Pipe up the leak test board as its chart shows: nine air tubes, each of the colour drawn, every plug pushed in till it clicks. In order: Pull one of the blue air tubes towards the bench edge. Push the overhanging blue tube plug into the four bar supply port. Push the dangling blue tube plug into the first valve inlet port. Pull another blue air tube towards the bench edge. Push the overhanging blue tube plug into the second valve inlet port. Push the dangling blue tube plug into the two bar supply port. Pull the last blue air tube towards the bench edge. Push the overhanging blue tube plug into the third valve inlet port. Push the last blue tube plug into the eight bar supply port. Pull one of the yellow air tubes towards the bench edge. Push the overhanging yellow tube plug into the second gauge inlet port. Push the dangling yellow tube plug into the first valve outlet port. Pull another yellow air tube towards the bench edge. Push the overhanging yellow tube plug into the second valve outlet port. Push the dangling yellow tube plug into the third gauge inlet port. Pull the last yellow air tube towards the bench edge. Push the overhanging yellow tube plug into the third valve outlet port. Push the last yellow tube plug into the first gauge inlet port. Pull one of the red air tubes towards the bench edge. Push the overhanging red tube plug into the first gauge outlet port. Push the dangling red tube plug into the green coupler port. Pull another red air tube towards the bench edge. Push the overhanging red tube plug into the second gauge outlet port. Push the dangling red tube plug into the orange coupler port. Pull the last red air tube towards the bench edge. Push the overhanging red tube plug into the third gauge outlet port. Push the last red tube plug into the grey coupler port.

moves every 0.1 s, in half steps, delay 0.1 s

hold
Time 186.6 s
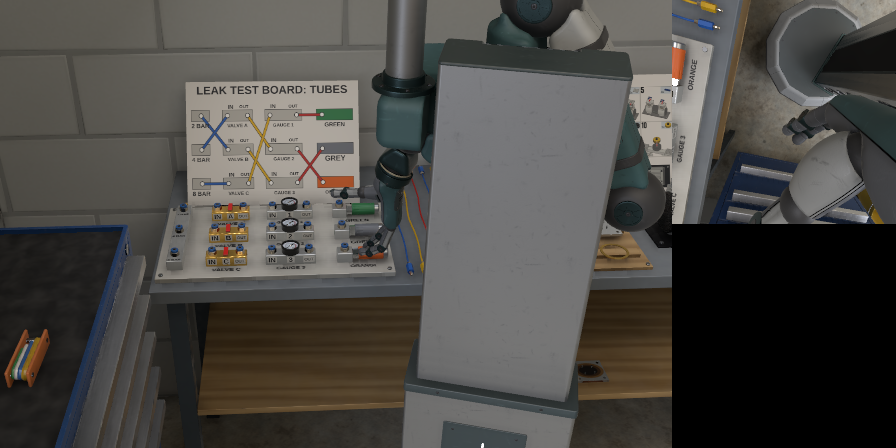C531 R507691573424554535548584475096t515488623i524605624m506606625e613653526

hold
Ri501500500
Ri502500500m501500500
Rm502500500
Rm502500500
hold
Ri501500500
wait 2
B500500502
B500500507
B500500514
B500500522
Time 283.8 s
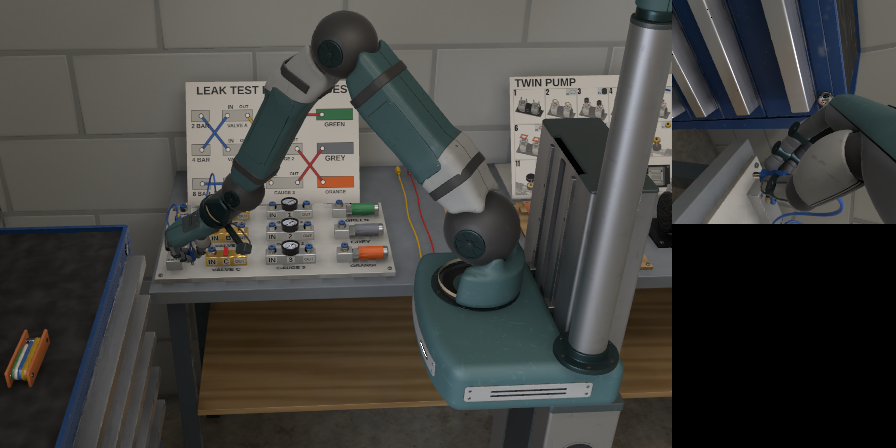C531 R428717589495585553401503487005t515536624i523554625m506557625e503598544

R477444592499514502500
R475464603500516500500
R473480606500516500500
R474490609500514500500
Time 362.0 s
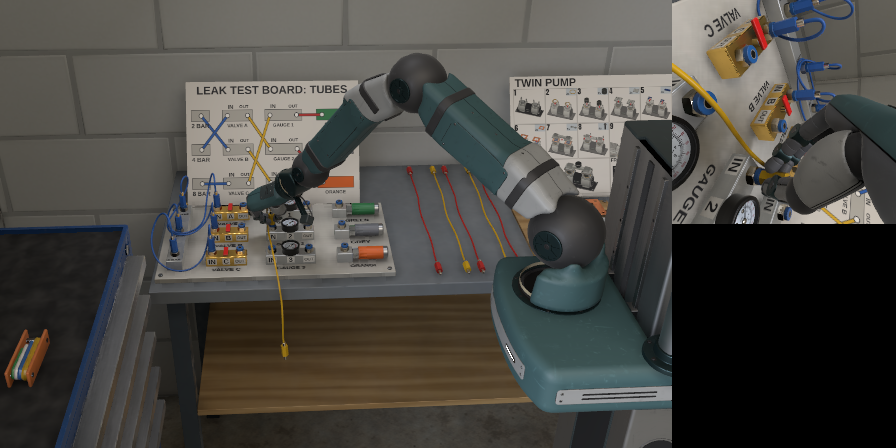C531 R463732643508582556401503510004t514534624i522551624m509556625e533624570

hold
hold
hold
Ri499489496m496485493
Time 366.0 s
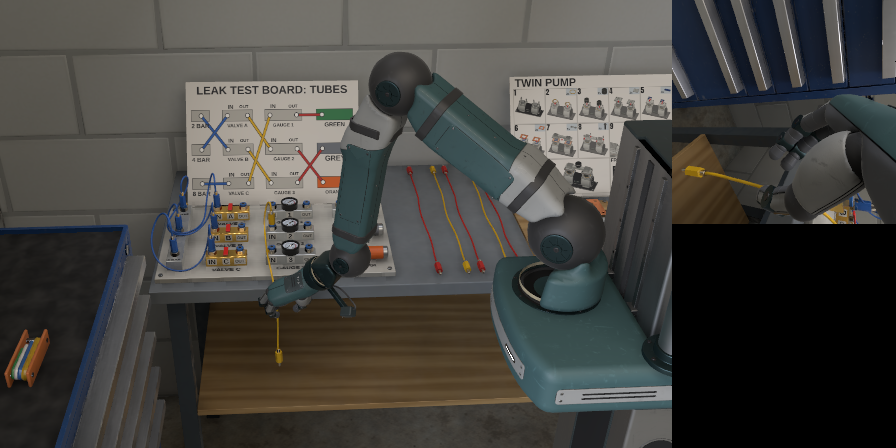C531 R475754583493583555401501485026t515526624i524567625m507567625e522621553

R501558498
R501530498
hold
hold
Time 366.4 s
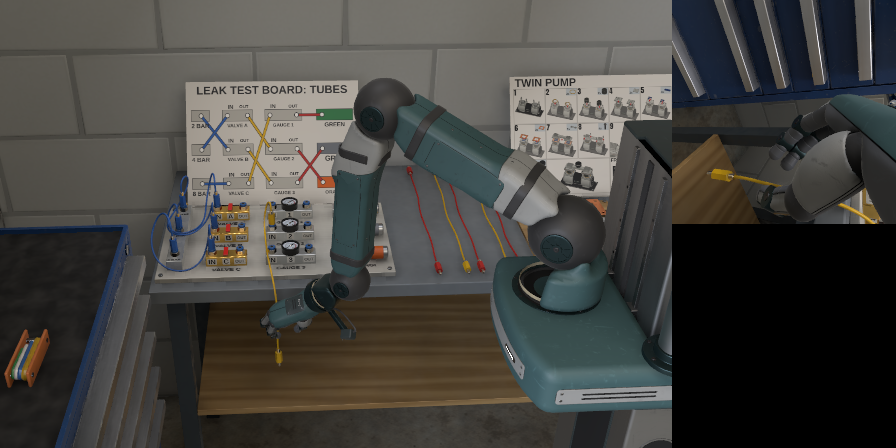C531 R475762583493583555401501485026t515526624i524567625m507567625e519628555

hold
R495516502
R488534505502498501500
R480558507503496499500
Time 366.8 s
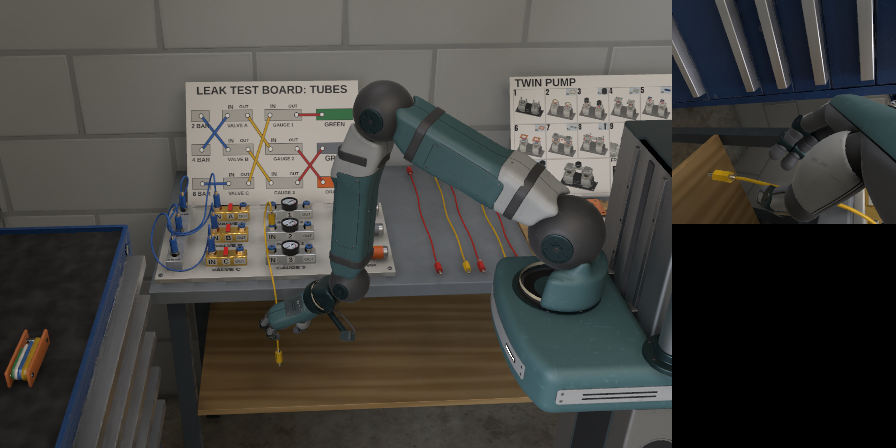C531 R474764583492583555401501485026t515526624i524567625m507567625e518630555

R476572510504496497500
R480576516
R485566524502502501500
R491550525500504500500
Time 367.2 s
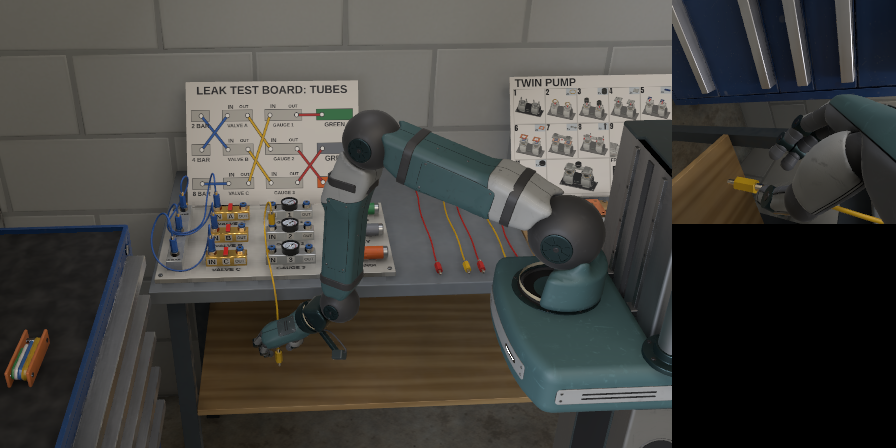C531 R470780587493582556401502484026t515526624i524567625m507567625e514646558

R496538523500504500500
R497530519
R498526515500502500500
R499516511500502500500
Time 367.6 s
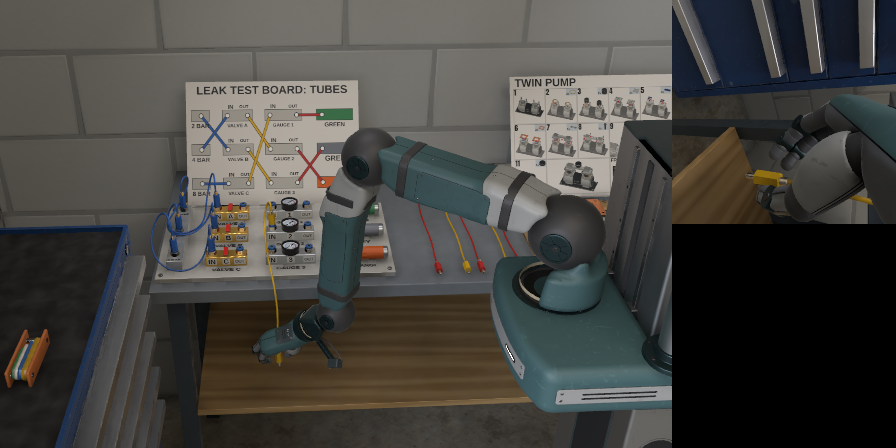C531 R469787591494582557401502486026t515526624i524567625m507567625e514654560

hold
hold
hold
R501498498499500497500
R503496499497500494500t500504500i500495500m500496500
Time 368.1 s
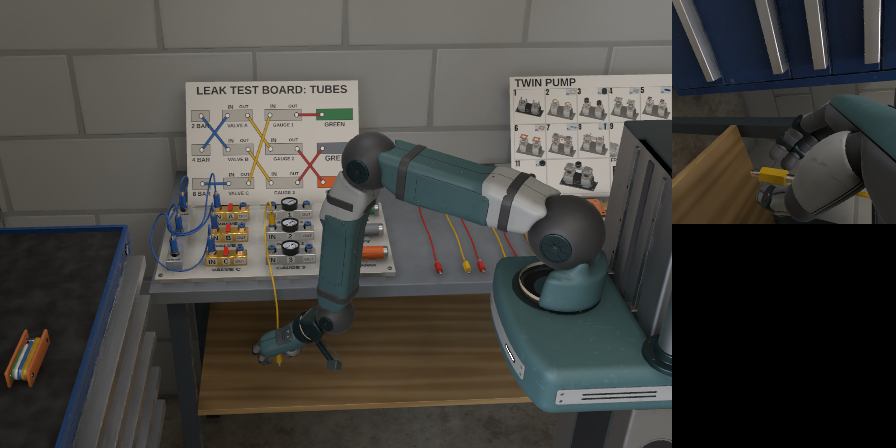C531 R469787592494582557401502487026t515526624i524567625m507567625e514655561

hold
Rt500504500i500495500m500496500
Rt500504500i500494500m500495500
Ri500495500
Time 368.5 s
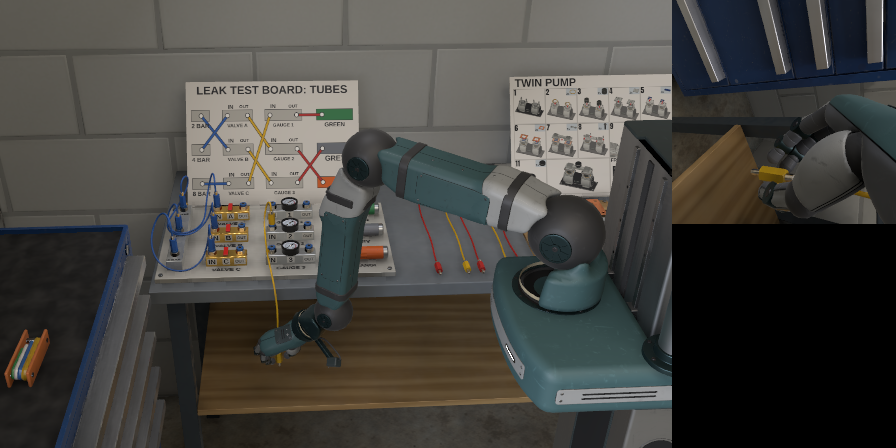C531 R469787591496583555401505487018t515530624i524562626m507563625e514653561

Rt500504500i500494500m500495500
Rt500504500i500494500m500495500
Rt500504500i500494500m500495500
Rt500501500m500499500
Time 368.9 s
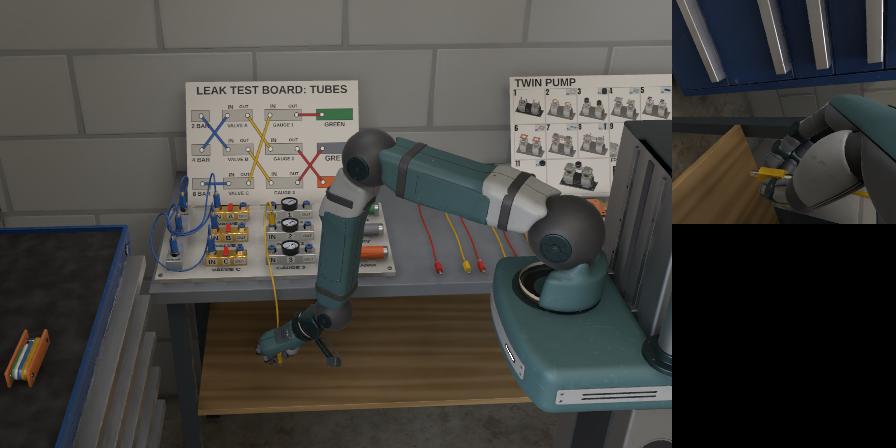C531 R469787591496583555401505487009t515533625i524556626m507558626e514653561

Rt501505498i499498498m500498498
Rt501510497i498497498m499496498
Rt502514495i498496497m499494497
Rt501512496
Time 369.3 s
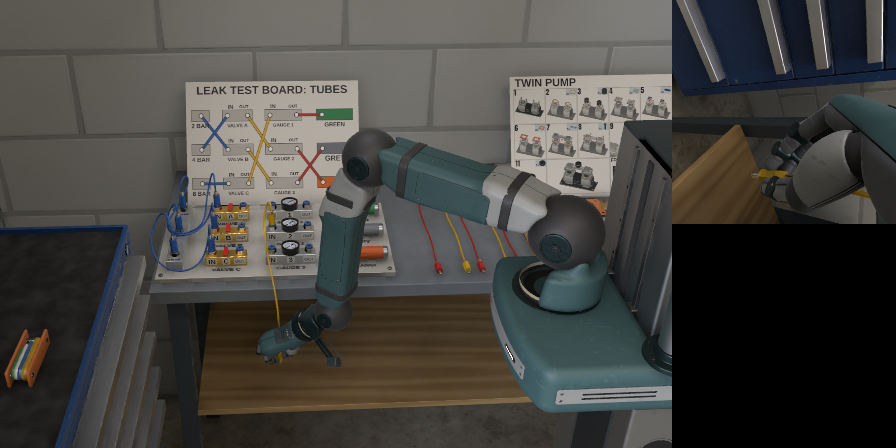C531 R469787591496583555401505487005t515535624i523554625m506557625e514653561

Rt501512496i499495498m500494497
hold
hold
R500480488500498500500
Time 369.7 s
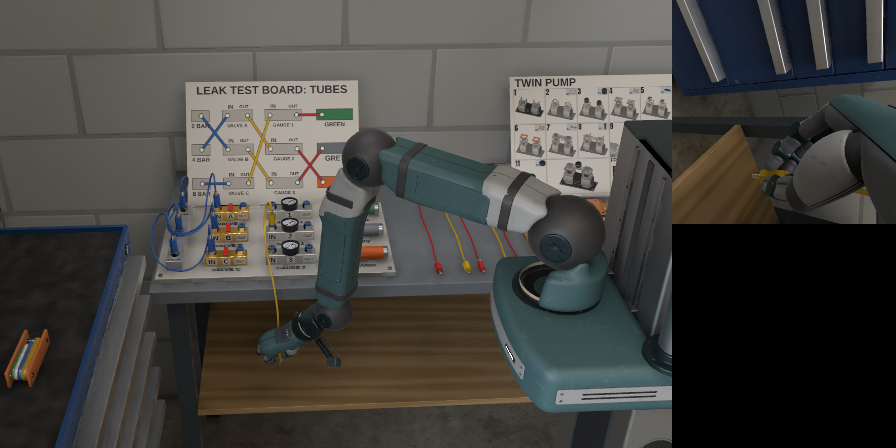C531 R469787591496583555401505487005t515536624i523553625m506557625e514653561

R501458478500496500500
R501432473500496500500
R500416475500496500500
R496402482
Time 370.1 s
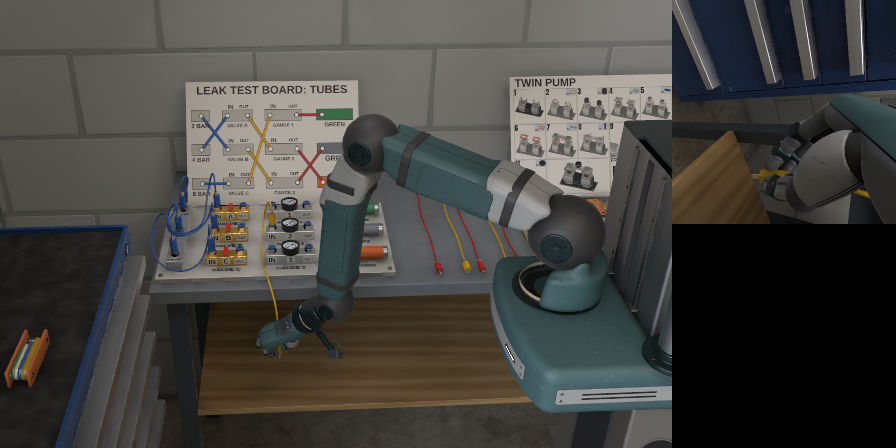C531 R470777587495583555401505484005t515536624i523553625m506557625e515645559

R495394493498500499500
R496388500497502501500
R494384503497502501500
R493384505497502501500
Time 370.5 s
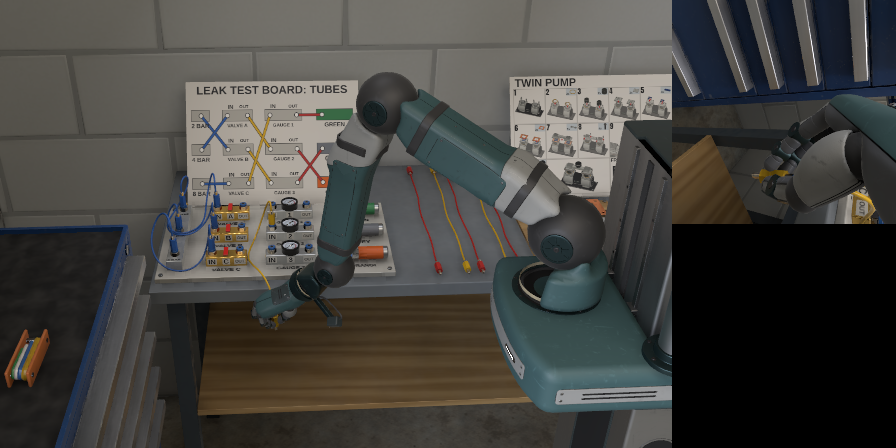C531 R469755585494584554401504484005t515536624i523553625m506557625e520626554

R493384505t500511497m499493497
R493384508497504501500
R492384514
R486388529497506501500
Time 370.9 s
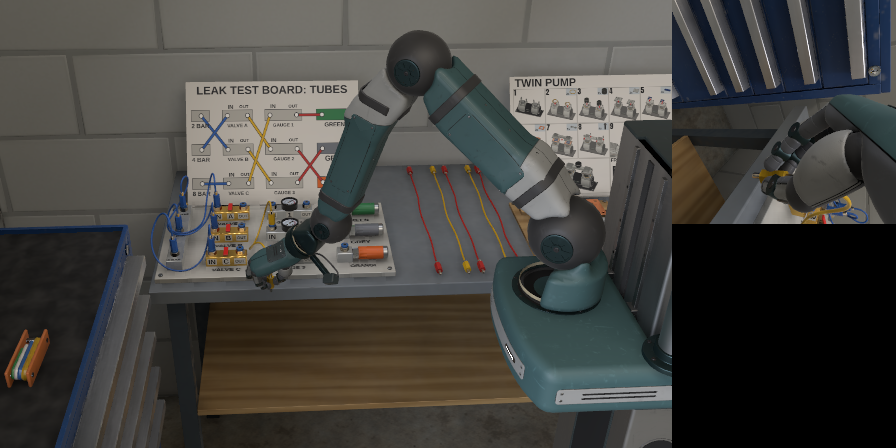C531 R467728587495585553401503486005t515536624i523553625m506557625e534603547

R482396545497508501500t500511496i500497499
R477412567497512501500
R473430586497514501500
R472452601497516501500
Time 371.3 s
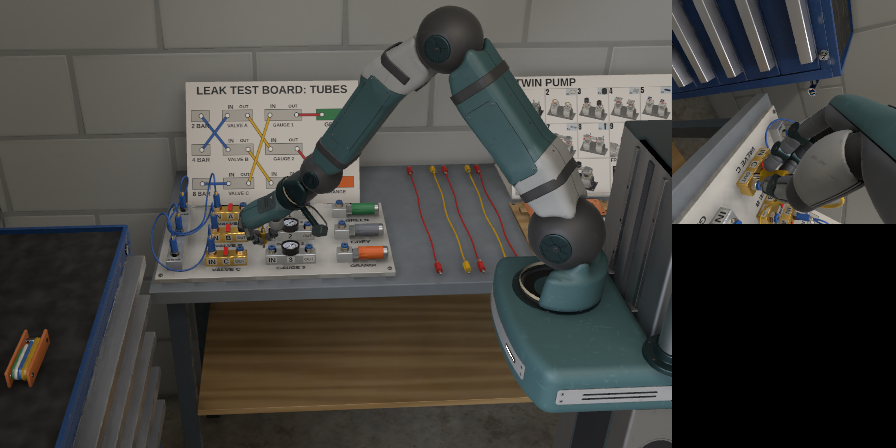C531 R463711596498585552400502492004t515536624i524553625m506557625e541597545

R471470610497516501500
R471486614499516502500
R470492616499514502500
R471496614499514502500
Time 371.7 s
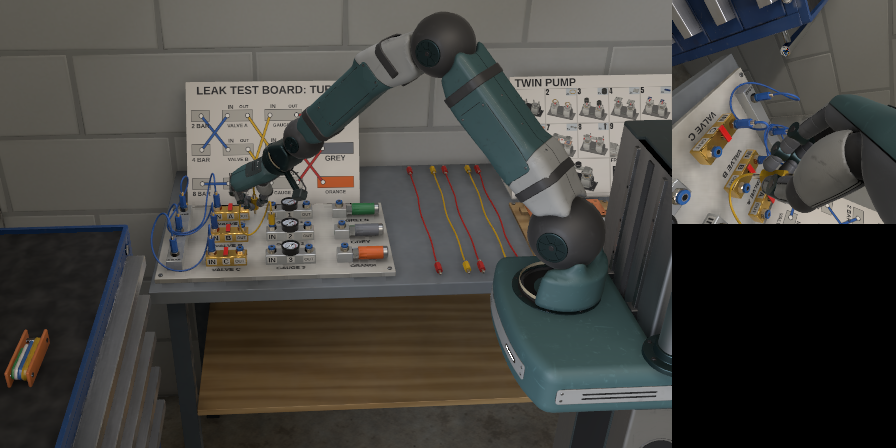C531 R456706621504586550400502505004t515536624i524553625m506557625e539604555

R471496614499514502500
R470496616501512503500
R469496613501512503500
R471498607501510503500
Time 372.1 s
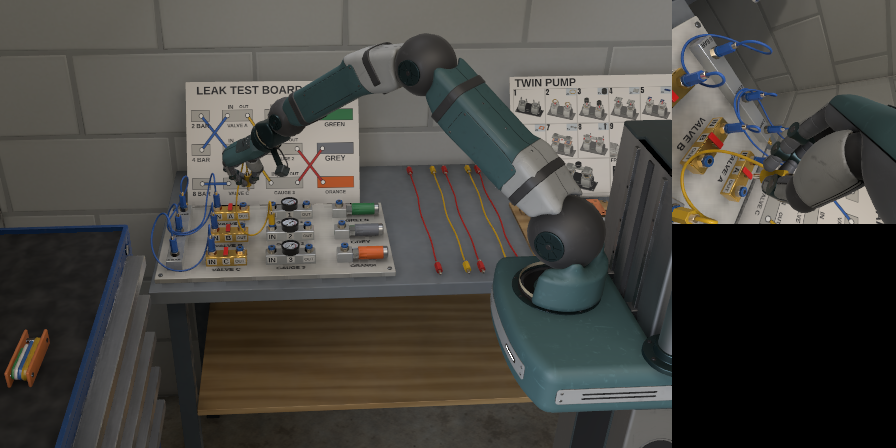C531 R450705645508587549401501514004t515536624i524553625m506558625e534617566

R473504599502508501500
R480514582502508501500
R483526564501506503500t499511497i499498500m500492496
R487540543
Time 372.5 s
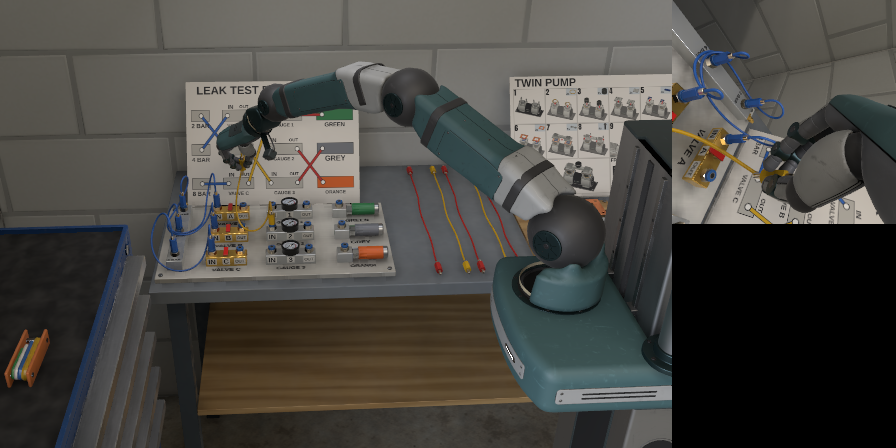C531 R446706660510587548402501519004t515536624i524553625m506558625e531631573

R492552527502502501500
R497560514
R497562505
R499556502
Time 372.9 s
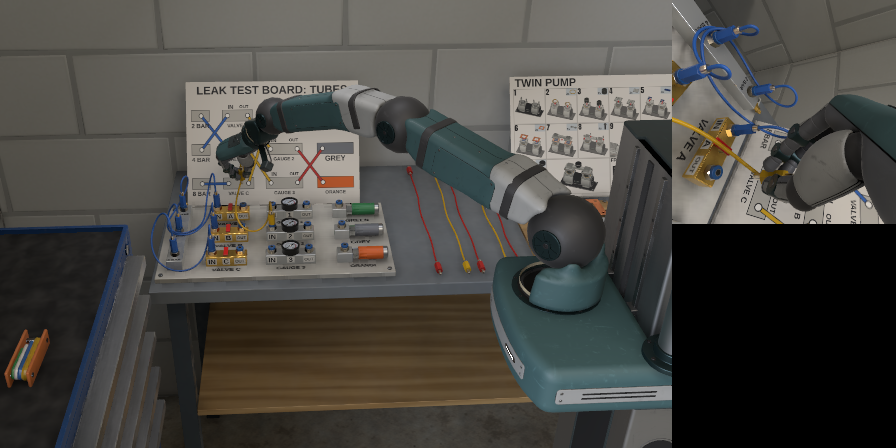C531 R445717666511587548402501521004t515536624i524553625m506557625e529645577

R498548499
R500530500
hold
hold
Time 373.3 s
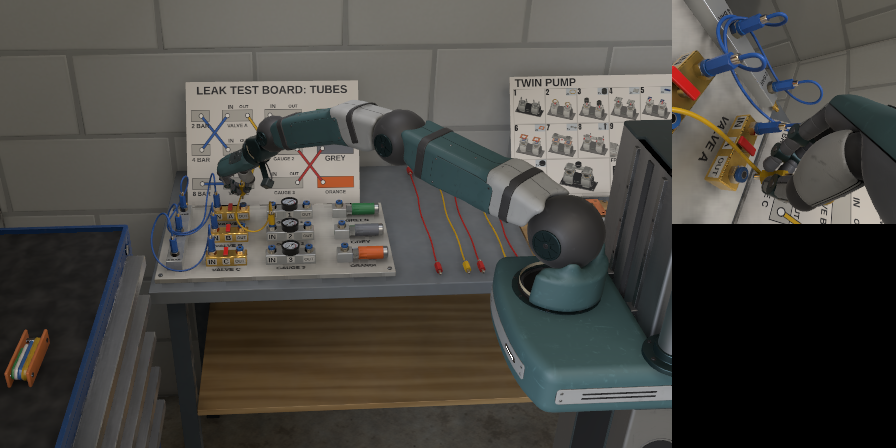C531 R445725666510587548402500521004t515536624i524553625m506557625e528652578

hold
R499502497496502500500
R500506496492504498500
R500510496490504497500
R501510498492504498500
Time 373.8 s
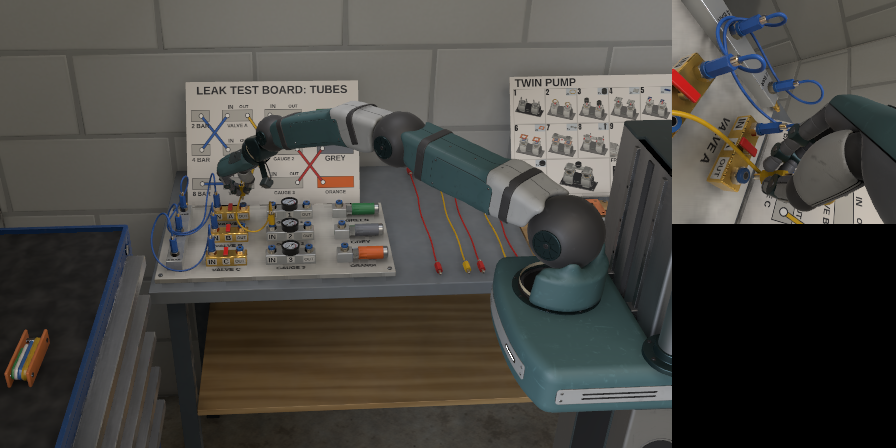C531 R445726665512588546402502522004t515536624i524553625m506557625e528653578

R500510500496504500500
R500508500
R499506502
R497502505
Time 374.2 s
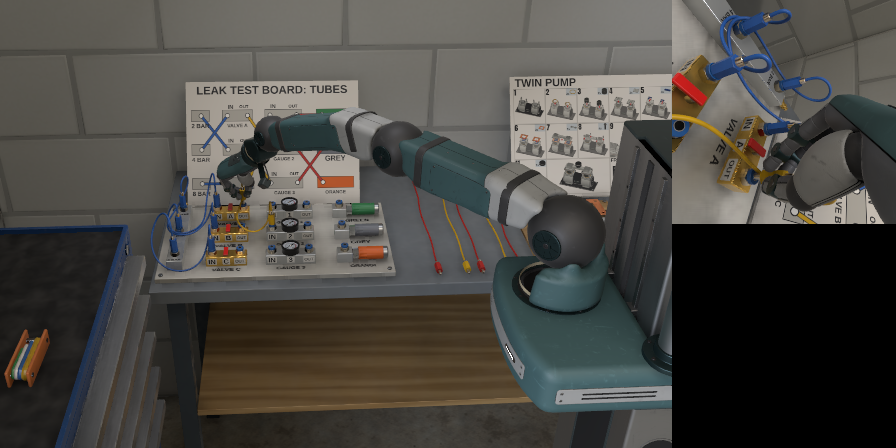C531 R445728665513590542403503524004t515536624i524553625m506557625e528658579

R496502507
R496504507
R500504504
R502506501
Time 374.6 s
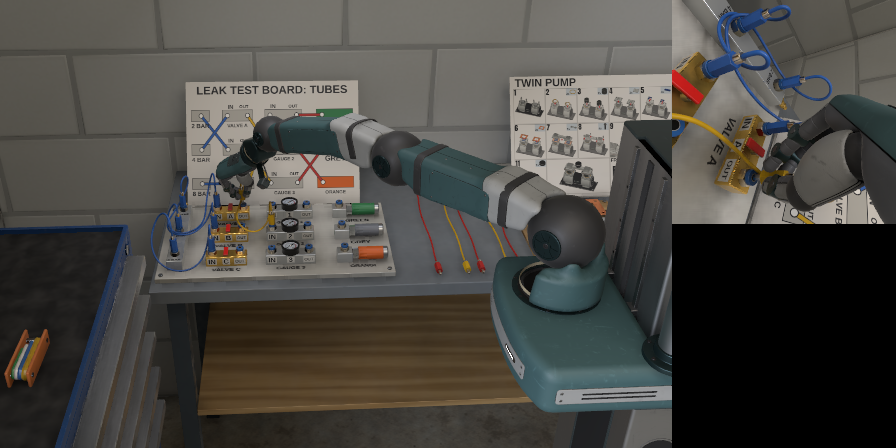C531 R444728666513590542403503524004t514536624i523552625m506558625e528664579

R501508498
R501508494
R503508495t500511496i500500499m500491496
hold
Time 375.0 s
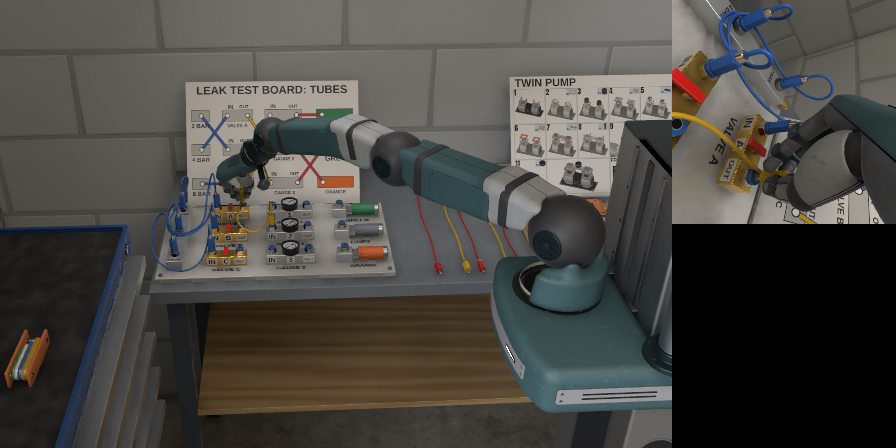C531 R445729666513590542403503524004t514536624i523552625m506558625e528662579

hold
hold
Rt501514495i499498500m499490495
R501508498t502523490i498493498m499486492
Rt502525489i498492497m499484492
